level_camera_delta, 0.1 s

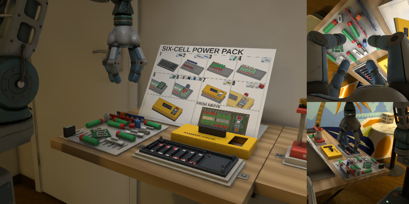R -90 128 853, 3 100 -9, 90 -7 -43, 65, tips 0 -44 159, 40 0 158, 0 39 158, -39 0 158. Base. Camera 1095, 0 24 97, 100 -2 0

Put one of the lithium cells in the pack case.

R486521488501536500540t500483499i522500499m500522499r478500499 B500500500
